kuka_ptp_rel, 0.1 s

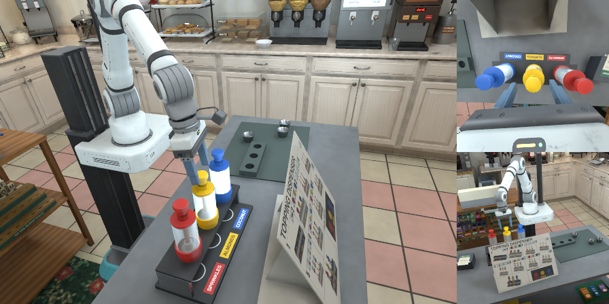R joints 36 23 97 7 54 -46, 519 -308 271, 14 3 -99, 11 -99 -1, 69. Torso joints 546. Base. Camera 799 -819 690, -31 78 -54, 94 33 -6

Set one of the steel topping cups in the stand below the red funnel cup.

PTP_REL {A1 -1.04, A2 -1.57, A3 -0.32, A4 -0.48, A5 1.35, A6 3.06}
